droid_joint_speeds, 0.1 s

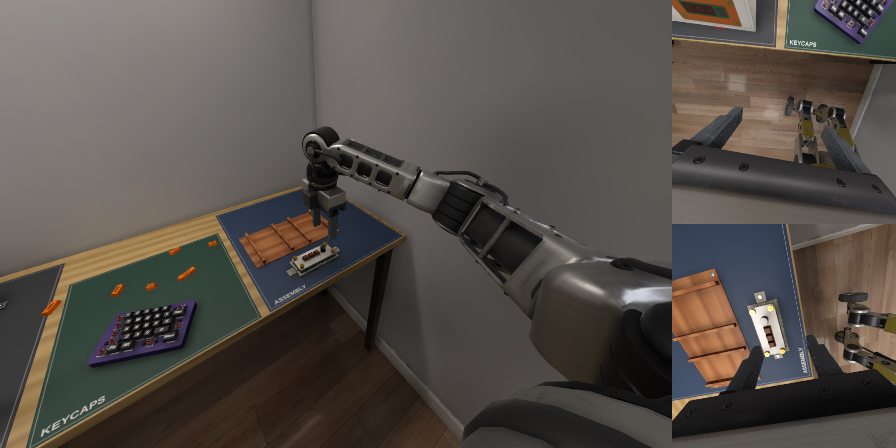R joints 74 36 -62 77 -107 104 117, 534 -235 960, 0 0 -100, -99 -14 0, 60. L joints 0 115 17 129 -60 87 -139, 296 312 1081, 0 0 -100, 0 -100 0, 110. Torso joints 411. Base. Head -29 36. Camera 117 -42 1301, 71 -39 -58, -48 -88 0

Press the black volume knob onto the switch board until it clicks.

[0.00, 0.02, 0.01, 0.03, 0.01, 0.02, 0.00, 0.45, 0.00, 0.00, 0.00, 0.00, 0.00, 0.00, 0.00, 0.00, 0.000, 0.000, 0.000, 0.00, 0.00, 0.00]
